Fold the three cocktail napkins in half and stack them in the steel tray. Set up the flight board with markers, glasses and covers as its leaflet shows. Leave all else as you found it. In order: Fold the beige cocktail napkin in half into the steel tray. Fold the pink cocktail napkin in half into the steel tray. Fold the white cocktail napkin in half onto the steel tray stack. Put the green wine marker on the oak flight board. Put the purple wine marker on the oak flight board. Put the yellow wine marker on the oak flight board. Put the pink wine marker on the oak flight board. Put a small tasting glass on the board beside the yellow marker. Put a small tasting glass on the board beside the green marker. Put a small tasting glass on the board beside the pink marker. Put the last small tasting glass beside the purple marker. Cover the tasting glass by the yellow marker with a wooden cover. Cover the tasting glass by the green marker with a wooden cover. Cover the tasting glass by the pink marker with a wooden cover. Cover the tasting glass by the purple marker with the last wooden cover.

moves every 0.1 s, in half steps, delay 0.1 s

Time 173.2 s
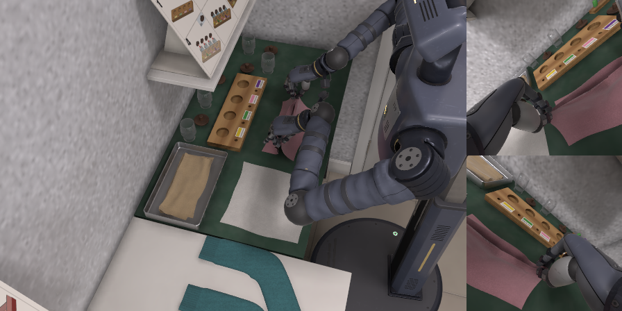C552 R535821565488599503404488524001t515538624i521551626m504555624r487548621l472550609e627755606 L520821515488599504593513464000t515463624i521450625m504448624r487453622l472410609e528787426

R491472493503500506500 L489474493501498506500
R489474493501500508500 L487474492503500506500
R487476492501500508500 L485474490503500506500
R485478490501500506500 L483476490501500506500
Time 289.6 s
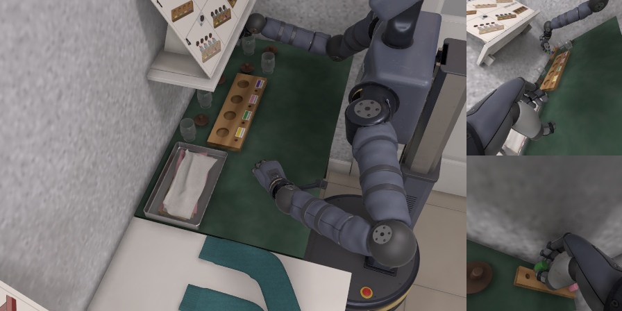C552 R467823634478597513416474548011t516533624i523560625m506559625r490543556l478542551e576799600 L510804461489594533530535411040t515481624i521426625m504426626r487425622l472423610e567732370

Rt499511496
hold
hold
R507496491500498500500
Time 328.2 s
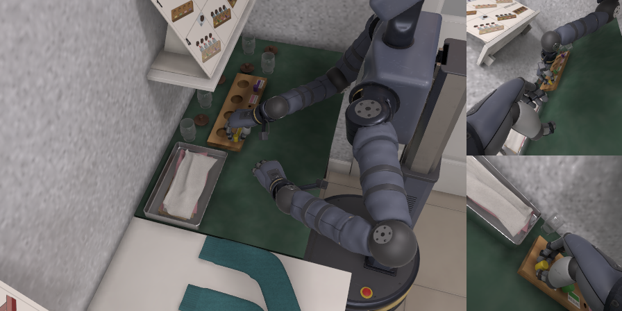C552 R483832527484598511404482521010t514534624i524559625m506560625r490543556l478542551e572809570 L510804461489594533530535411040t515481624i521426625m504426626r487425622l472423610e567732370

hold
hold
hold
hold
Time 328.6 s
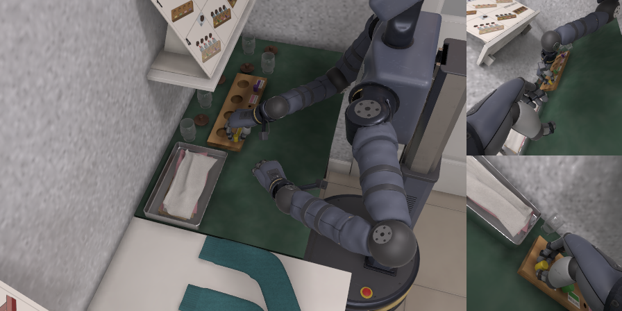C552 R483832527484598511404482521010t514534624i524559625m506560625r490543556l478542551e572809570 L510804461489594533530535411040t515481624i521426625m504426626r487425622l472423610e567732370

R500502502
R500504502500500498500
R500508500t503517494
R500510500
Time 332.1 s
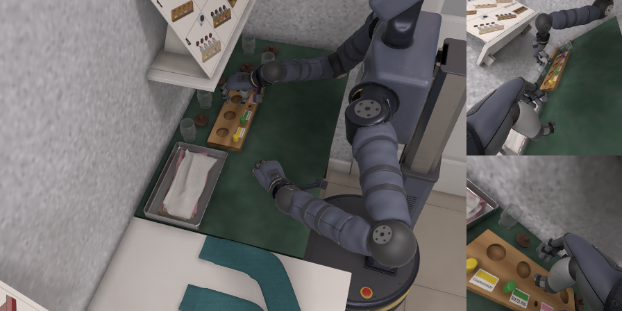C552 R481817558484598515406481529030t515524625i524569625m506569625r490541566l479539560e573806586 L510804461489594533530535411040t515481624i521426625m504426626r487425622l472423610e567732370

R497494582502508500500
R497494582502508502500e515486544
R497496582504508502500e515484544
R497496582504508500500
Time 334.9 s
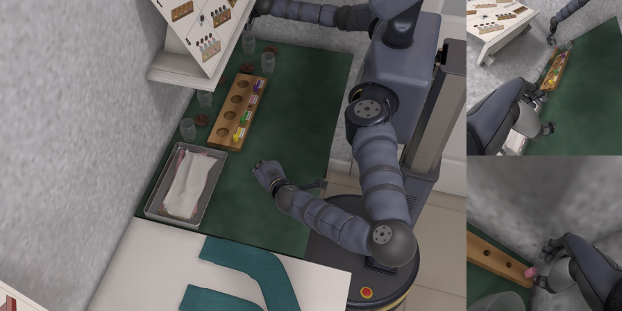C552 R478825668483594530411473536030t515524625i524569625m506569625r490541566l479539560e584784622 L510804461489594533530535411040t515481624i521426625m504426626r487425622l472423610e567732370

hold
hold
R500502500
R500506502
R500512502502500500500
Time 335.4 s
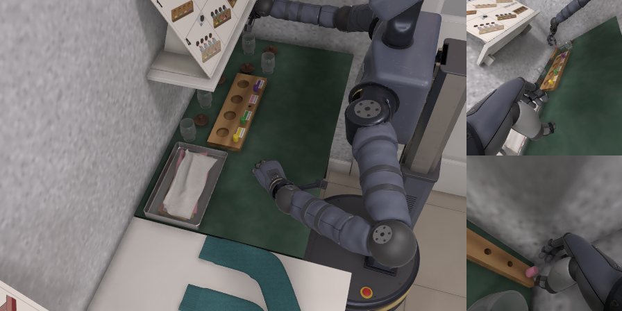C552 R478826669483594530411473536030t515524625i524569625m506569625r490541566l479539560e584784621 L510804461489594533530535411040t515481624i521426625m504426626r487425622l472423610e567732370

R500514502
R502520502
R502522504
R500522502
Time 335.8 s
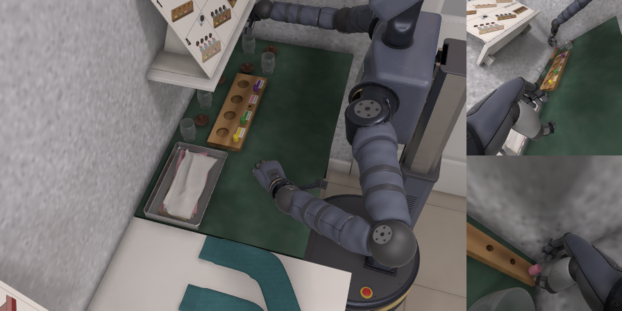C552 R478830669483594531411472536030t515524625i524569625m506569625r490541566l479539560e583785620 L510804461489594533530535411040t515481624i521426625m504426626r487425622l472423610e567732370

R500518500
R500512500
R500508500
R500504500
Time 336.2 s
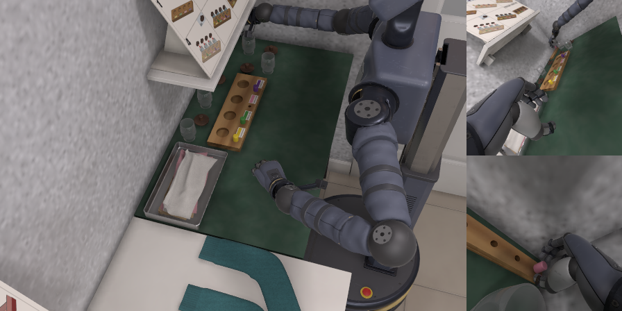C552 R478833669483594531411472536030t515524625i524569625m506569625r490541566l479539560e583786619 L510804461489594533530535411040t515481624i521426625m504426626r487425622l472423610e567732370

hold
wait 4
R502498502
hold
R500500500
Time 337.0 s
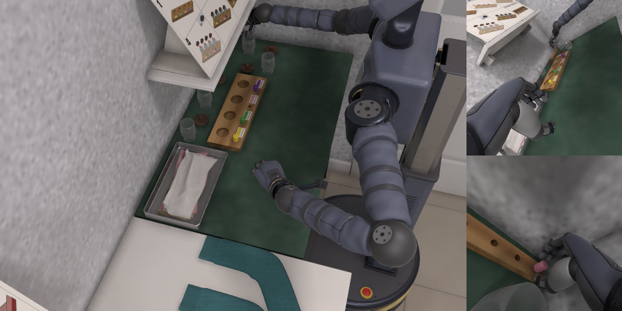C552 R478833670483594531411472536030t515524625i524569625m506569625r490541566l479539560e583786619 L510804461489594533530535411040t515481624i521426625m504426626r487425622l472423610e567732370

hold
Rt500505500i500496500m500496500
Rt500506500i500495500
Rm500496500
Rt500505500i500495500m500495500
Rt500505500i500495500
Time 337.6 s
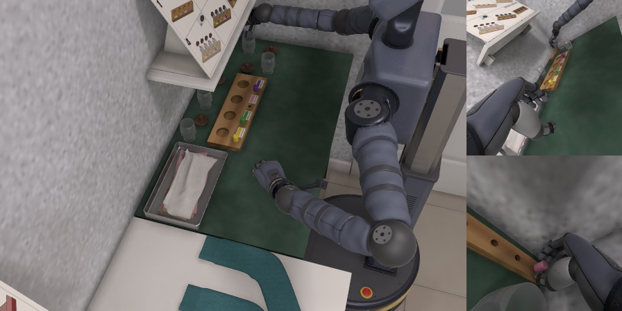C552 R478834670483594531411472536021t515529625i524565625m506565625r490541566l479539560e582786619 L510804461489594533530535411040t515481624i521426625m504426626r487425622l472423610e567732370

Rt500505500i500495500m500495500
Rt500503500i500495500m500495500
Rt500504499i500498500m500499500
Rt501511496i499496498m500497498r500500498l500500498
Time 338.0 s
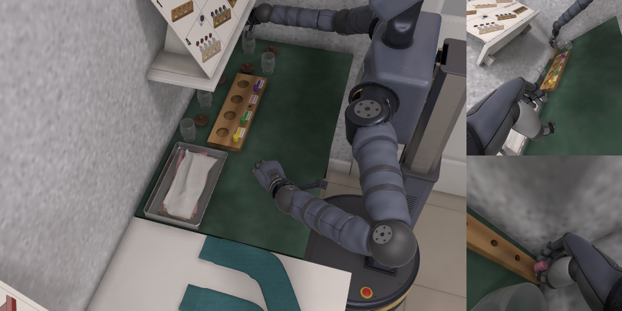C552 R478834669483594531411472536014t515532625i524561626m506561626r490541566l479539560e582786619 L510804461489594533530535411040t515481624i521426625m504426626r487425622l472423610e567732370

Rt502518494i499494497m500495497r500500497l501500497
Rt502518494i498492497m500493496
Rm500492496r500500497l501501497
R500498500r500500497
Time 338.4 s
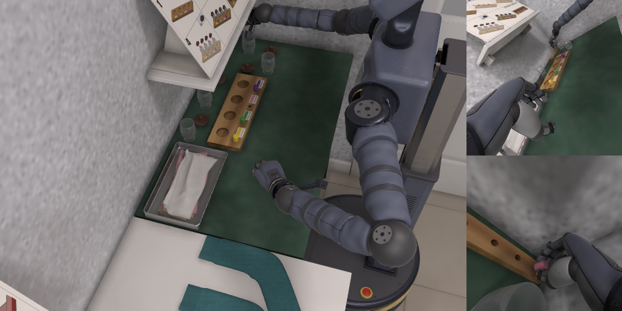C552 R478834670484594531411472536011t515534624i524560625m506561625r490541564l479539557e583786619 L510804461489594533530535411040t515481624i521426625m504426626r487425622l472423610e567732370

Rm500493497l501500498
Rr500500497l500500498
hold
Rr500501497l500500498
hold
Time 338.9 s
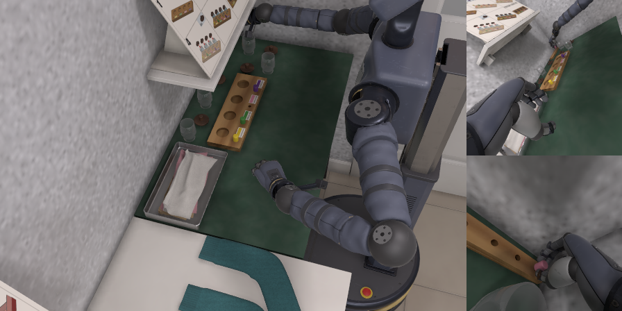C552 R478834669483594531411472536011t515534624i523560625m506561625r490541559l479540554e583786619 L510804461489594533530535411040t515481624i521426625m504426626r487425622l472423610e567732370

R500496500r500501497l500501498
R500492500
R500490500
R498486500r499501499l500501499
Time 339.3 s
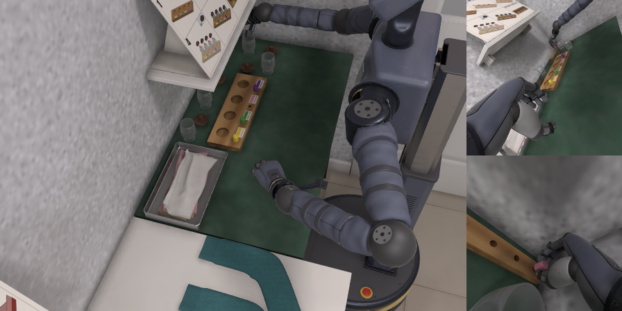C552 R478833669483594531411472536011t515534624i523560625m506561625r490542557l478541552e583786620 L510804461489594533530535411040t515481624i521426625m504426626r487425622l472423610e567732370

R498484500
R498484500
R500490500
R500492500
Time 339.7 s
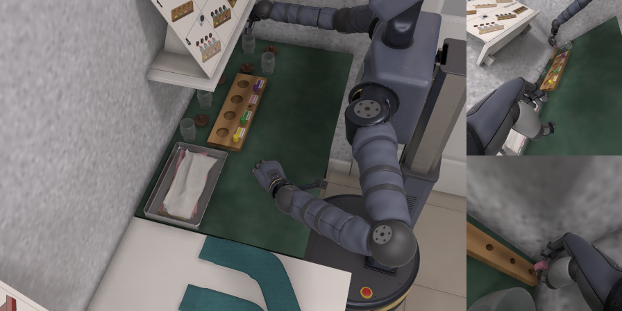C552 R478829669483594531411472536011t515534624i523560625m506561624r490542556l478541551e583785620 L510804461489594533530535411040t515481624i521426625m504426626r487425622l472423610e567732370

hold
R500498500
hold
hold
R500488498
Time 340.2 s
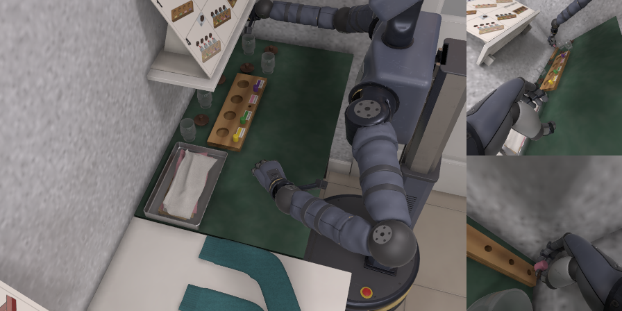C552 R478829669483594531411472536011t515534624i523560625m506561624r490542556l478541551e583785621 L510804461489594533530535411040t515481624i521426625m504426626r487425622l472423610e567732370

R500476496e505488511
R501462494
R501454488500500498500
R497452470500502498500
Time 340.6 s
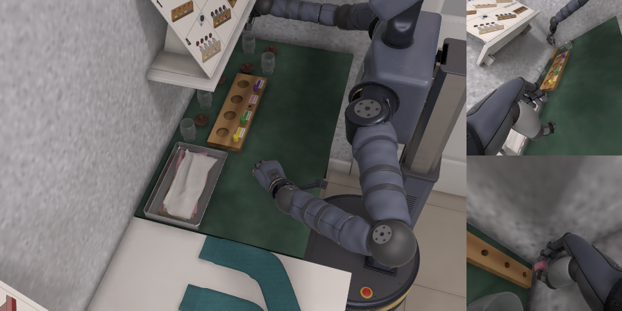C552 R478823668483594531411472536011t515534624i523560625m506561624r490542556l478541551e584783622 L510804461489594533530535411040t515481624i521426625m504426626r487425622l472423610e567732370

R495458451
R493474433498504500500
R490488424498506500500
R489494420
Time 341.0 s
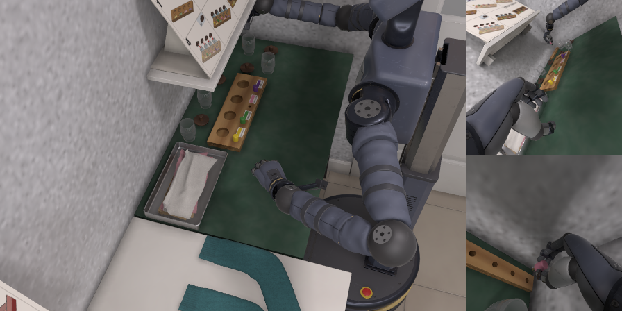C552 R477816657485594531412473538011t515534624i523560625m506561624r490542556l478541551e585784622 L510804461489594533530535411040t515481624i521426625m504426626r487425622l472423610e567732370

R489496420500504498500
R489496420500506498500
R491496422498506498500
R495496423
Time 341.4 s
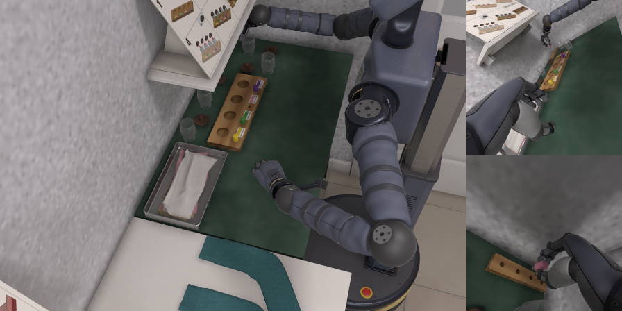C552 R475814640487594532413474542011t515534624i523560625m506561624r490542556l478541551e582789616 L510804461489594533530535411040t515481624i521426625m504426626r487425622l472423610e567732370

R499498421
R507500420
R515500423500498498500e502516484
R521502424e506514487
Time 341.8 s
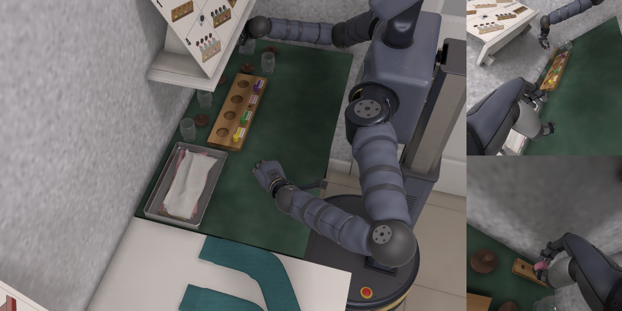C552 R475814623488594531413474543011t515534624i523560625m506561624r490542556l478541551e580794611 L510804461489594533530535411040t515481624i521426625m504426626r487425622l472423610e567732370

R524502426498496498500
R527504424498494498500
R524504426500494498500
R524504426500496498500
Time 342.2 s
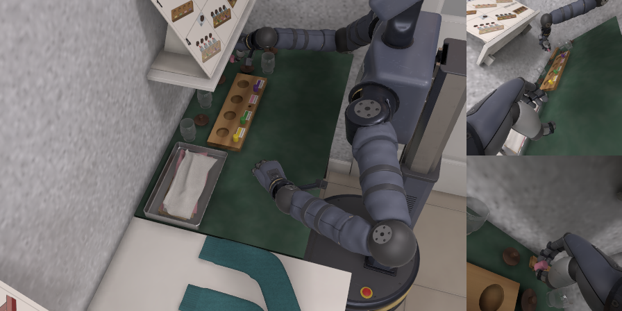C552 R480815607488594531412475540011t515534624i523560625m506561624r490542556l478541551e582797607 L510804461489594533530535411040t515481624i521426625m504426626r487425622l472423610e567732370

R525504424498496498500
R525504424498494498500
R524504426498494498500
R526504428500496498500
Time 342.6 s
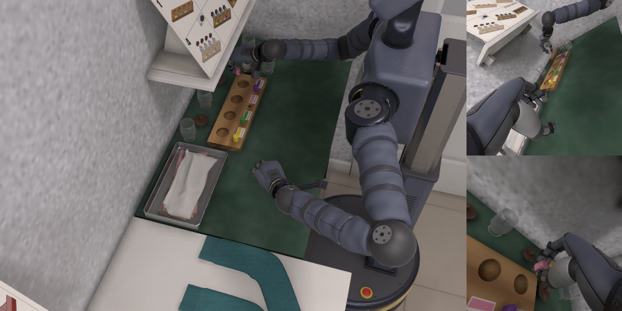C552 R486815591487595530410477537011t515534624i523560625m506561624r490542556l478541551e583801602 L510804461489594533530535411040t515481624i521426625m504426626r487425622l472423610e567732370

R526508426500496498500
R526520428498496498500
R525530434e511516475
R522536448500498500500
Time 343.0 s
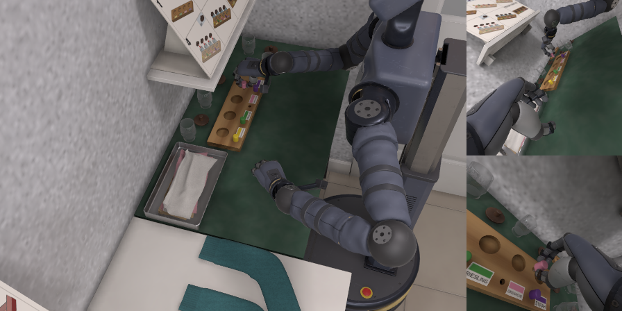C552 R491819576488595529409478534011t515534624i523560625m506561624r490542556l478541551e584805595 L510804461489594533530535411040t515481624i521426625m504426626r487425622l472423610e567732370

R518536462
R515530475
R510522483
R505512491
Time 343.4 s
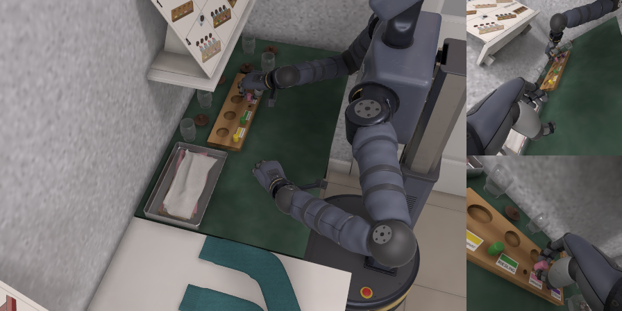C552 R495825568487595529409478534011t515534624i523560625m506561624r490542556l478541551e587808591 L510804461489594533530535411040t515481624i521426625m504426626r487425622l472423610e567732370

hold
hold
R498502500498500500500t501517494i499491497m499494498r500501500
R498504500
R500508500496500498500
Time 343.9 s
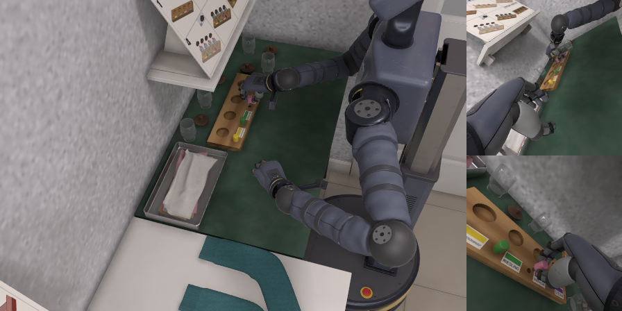C552 R495827567487595528409478534011t515534624i523560625m506561625r490543556l478541551e588808590 L510804461489594533530535411040t515481624i521426625m504426626r487425622l472423610e567732370

R500510498496500498500
R500510500
R500506500498500500500
R500504500
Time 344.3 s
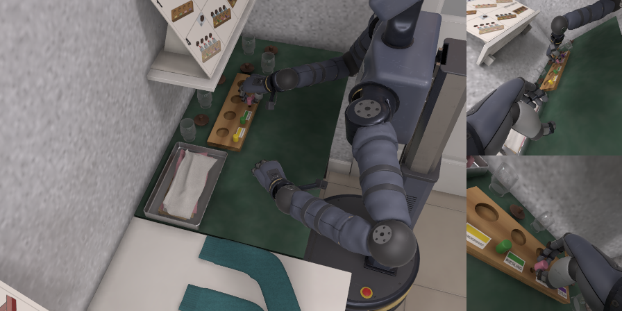C552 R495828567488596526408480534011t515535624i524560625m505561625r490543556l478541551e588809590 L510804461489594533530535411040t515481624i521426625m504426626r487425622l472423610e567732370

hold
R500500500
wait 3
R500500500
R500502500
R500504500
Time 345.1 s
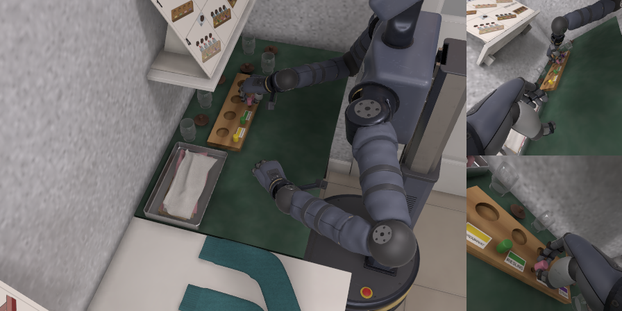C552 R495829567489596526408480534011t515535624i524560625m505561625r490543556l478541551e588809590 L510804461489594533530535411040t515481624i521426625m504426626r487425622l472423610e567732370

R500506500
R500506500
R500506500
R502506500t503516495
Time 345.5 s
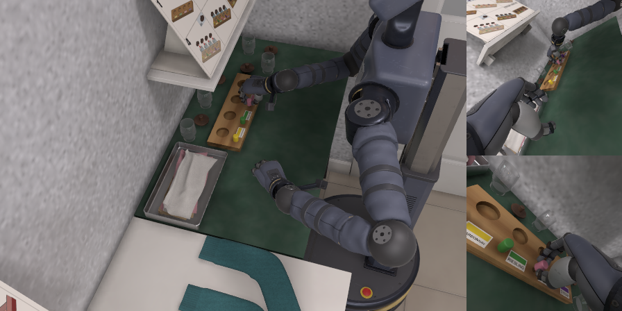C552 R495830567489596526408480534011t515535624i524560625m505561625r490543556l478541551e588809590 L510804461489594533530535411040t515481624i521426625m504426626r487425622l472423610e567732370

R502506500
R500506500
R500506500
R500506500
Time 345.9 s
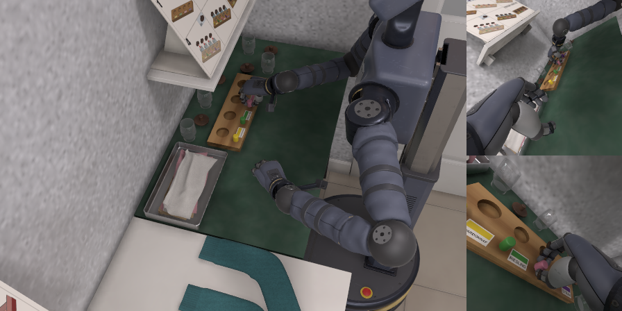C552 R495831567489596526408480534011t515534624i524560625m505561625r490543556l478541551e589809590 L510804461489594533530535411040t515481624i521426625m504426626r487425622l472423610e567732370

R500506500
R500506500
R500506500
hold
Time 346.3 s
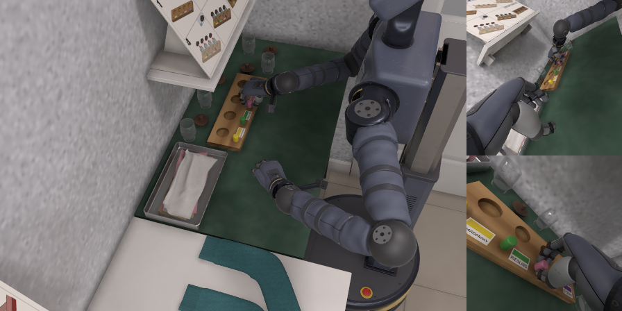C552 R495832567488596526408480534011t515535624i524560625m505561625r490543556l478541551e589809590 L510804461489594533530535411040t515481624i521426625m504426626r487425622l472423610e567732370

R500506500
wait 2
R500508500
hold
R502510500
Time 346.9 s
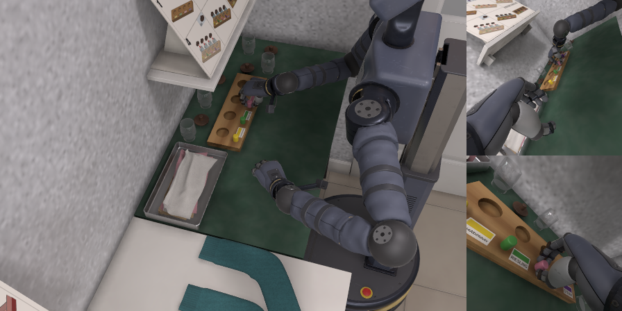C552 R495832567488596526408479534011t515535624i524560625m505561625r490543556l478541551e589809590 L510804461489594533530535411040t515481624i521426625m504426626r487425622l472423610e567732370

hold
hold
R500510502
hold
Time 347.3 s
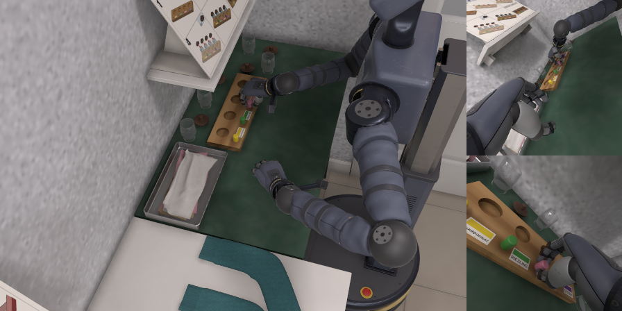C552 R495833567488596526408479534010t515535624i524560625m505561625r490543556l478541551e590809590 L510804461489594533530535411040t515481624i521426625m504426626r487425622l472423610e567732370

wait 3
R500514500t504524490i497486495m500489496
R500520500t505531485i497482493m500486494
R502524500t505532484m500485493
R500528502t506532485i496482492
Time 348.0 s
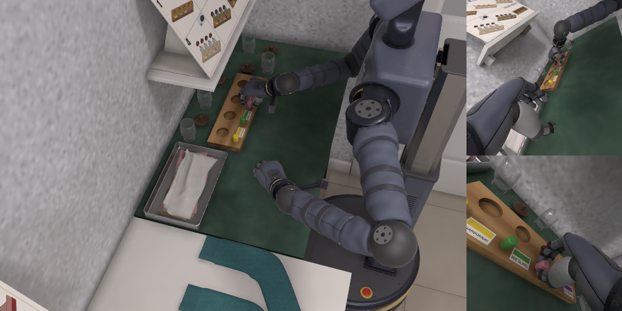C552 R495833567488596526408479534009t514536624i524559625m505561625r490543556l478541551e590809589 L510804461489594533530535411040t515481624i521426625m504426626r487425622l472423610e567732370

R500528502t505531485i495485494m500483493
R500530502
R500532504
hold
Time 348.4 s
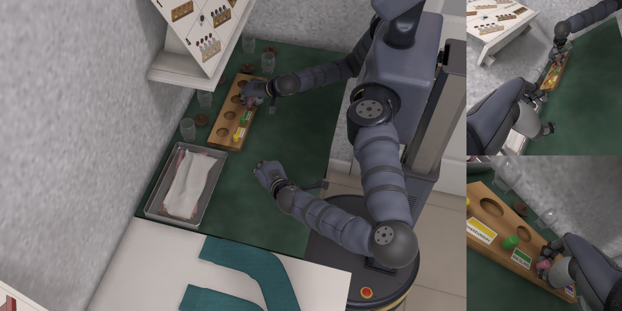C552 R495833566487596526409478534008t513537623i523559625m505562625r490543556l478541551e590809589 L511804460489594533530535411040t515481624i521426625m504426626r487425622l472423610e567732370

R499534506
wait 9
R499532506t506526489i498486495m500485493
R499528506499500494500t505523491i498487496m501486494
R500524504t505520492i498489496m501487495
